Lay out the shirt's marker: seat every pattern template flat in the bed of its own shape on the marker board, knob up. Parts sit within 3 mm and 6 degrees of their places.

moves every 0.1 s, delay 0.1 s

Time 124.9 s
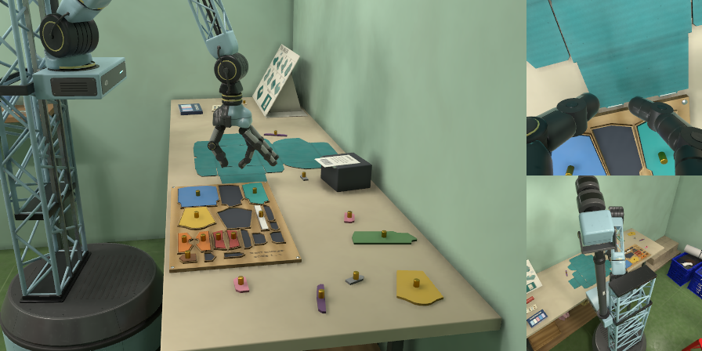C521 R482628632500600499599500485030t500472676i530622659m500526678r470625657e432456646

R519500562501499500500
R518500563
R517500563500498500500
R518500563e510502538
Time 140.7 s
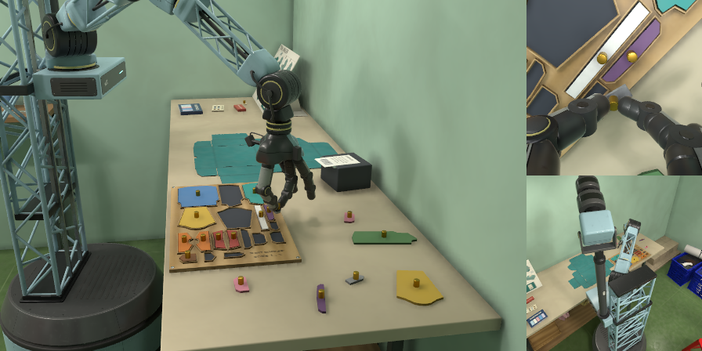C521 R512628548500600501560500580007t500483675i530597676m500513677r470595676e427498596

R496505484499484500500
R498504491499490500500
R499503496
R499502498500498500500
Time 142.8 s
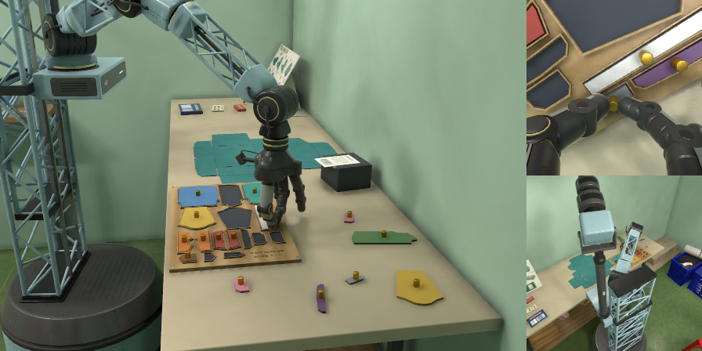C521 R511635544500600500545500589007t500483676i530597676m500513678r470595676e426504593

hold
Rt500499499m500501499
Rt500499500
Rt500495500i500502499m500505500r500502499
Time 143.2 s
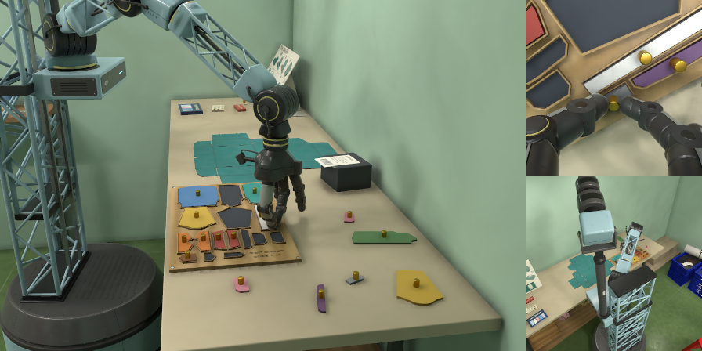C521 R511635544500600500545500589011t500481675i530597676m500515678r470595676e426504593

Rt500491500i500514492m500510500r500515492
Ri500520487r500517491
R500498500t500495500i500520486r500516490
R500494501i500514489m500503501r500515489
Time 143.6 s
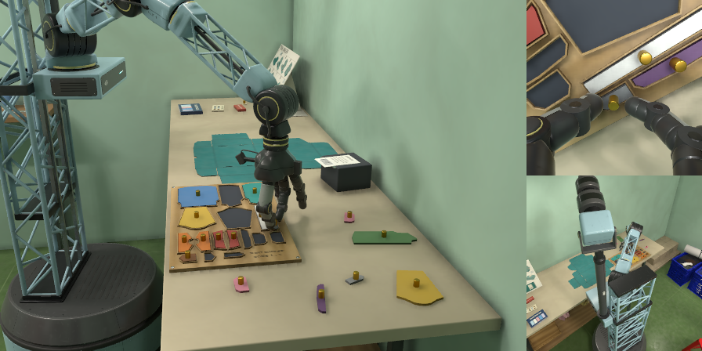C521 R511635544500600500545500589025t500475675i530608670m500523677r470606671e426504593

R499490506500499500500i500509493r500513490
R498487516500498500500i500506496r500509493
R497487530500496500500r500506496
R497488548500495500500i500501499
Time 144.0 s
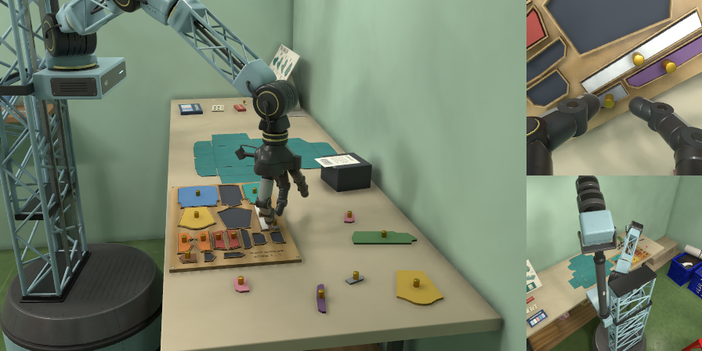C521 R510631548500600500544500590030t500473675i530624657m500526678r470622659e425497595

R495492563500493500500e497463519
R494495573500492500500i500503498
R493498577501492501500i500504496
R494499580501492501500i500503497
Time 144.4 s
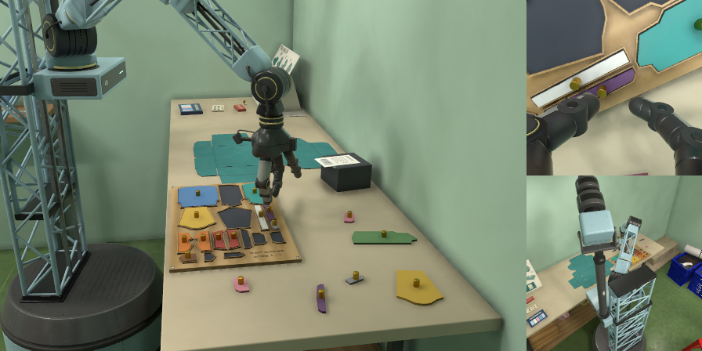C521 R508628574501600499534501594030t500473675i530623659m500526678r470625657e425482605

R493499580501491501500i500501499
R493499579501491500500
R493499579501491500500
R493500579501492500500
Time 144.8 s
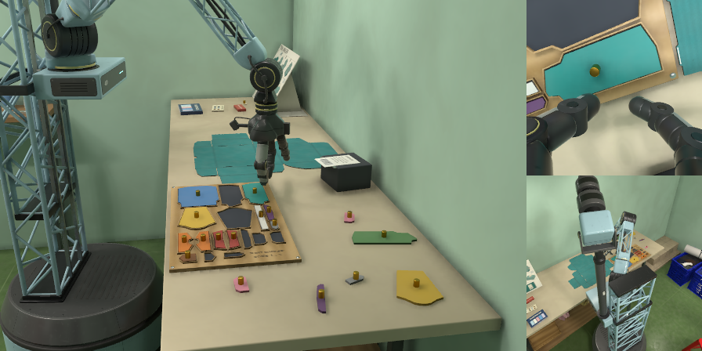C521 R505628606500600500523500597030t500473675i530625657m500526678r470625657e429471619

R493500579501492501500
R493499579501491501500
R494500579500491501500
R494499579500491500500
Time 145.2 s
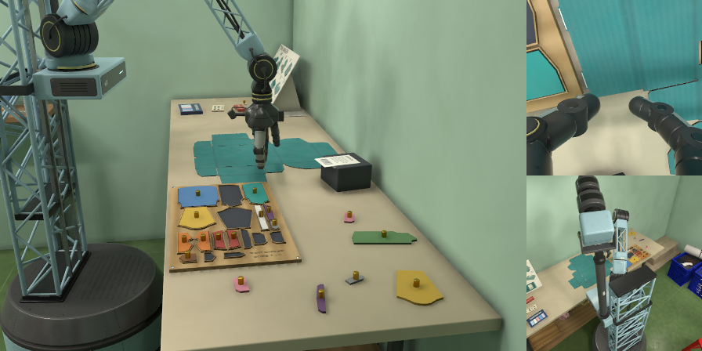C521 R502628639500600500510500599030t500473675i530625657m500526678r470625657e435464636

R493500579501492500500
R493499579501492500500
R493500579501491500500
R494500580500491500500
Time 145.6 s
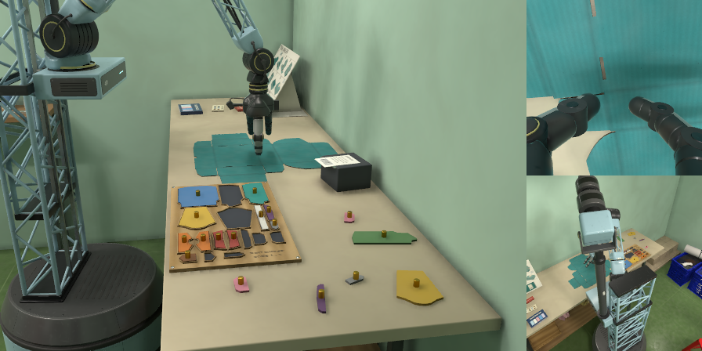C521 R499628667500600500500500600030t500473675i530625657m500526678r470625657e438461650

R494500579500491500500e511500542
R493499579500491501500e510501542
R493500578501491501500
R493500580501492500500
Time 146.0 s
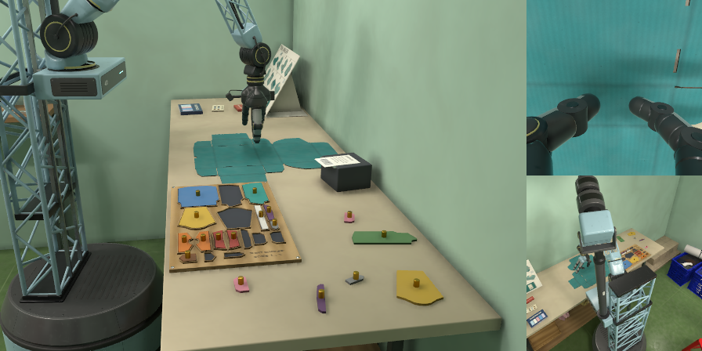C521 R496628703500600499486501599030t500473675i530625657m500526678r470624657e444461673

R493500580501492500500
R493499579500491500500
R494499578500491500500
R493500579501491500500
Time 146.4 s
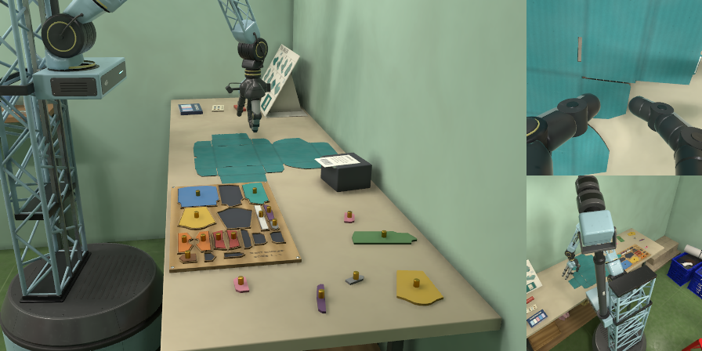C521 R493628732500600500476500597030t500473675i530625657m500526678r470624657e446463688

R493500579501492500500
R493500579500492500500
R494499579500491499500
R493500579501491499500
